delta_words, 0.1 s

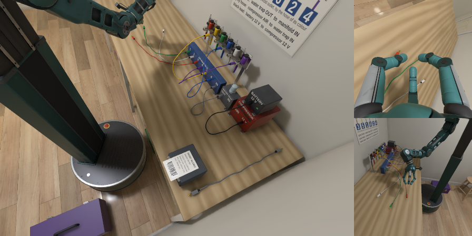R -229 530 1045, -32 65 69, 65 -38 66, 30, tips 0 -24 152, 20 11 152, -20 12 153. Base. Camera 1432, 8 84 54, 100 -9 0

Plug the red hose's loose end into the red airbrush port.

R down 25 close 1t500500500i500500500m500500500 B500500500
